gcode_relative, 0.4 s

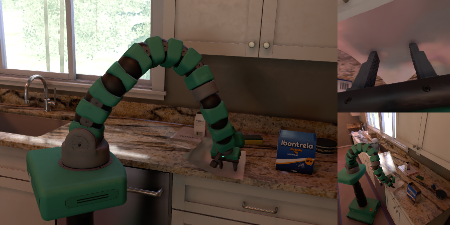R 612 -42 16, 45 36 -82, -62 78 0, 50. Camera -260 -1191 619, 44 86 -26, 89 -45 3

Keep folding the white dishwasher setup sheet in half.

G91 G1 X22.3 Y-43.2 Z0.0 A0.8 B-0.7 C-1.5 S50.1
